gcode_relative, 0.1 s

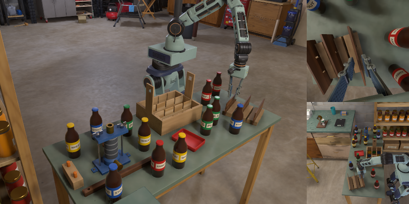R 504 1 106, 1 0 -100, -98 -19 -1, 26. Base. Camera 1082 -1294 779, -60 63 -49, 71 70 5

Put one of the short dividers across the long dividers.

G91 G1 X-0.2 Y-0.3 Z-5.2
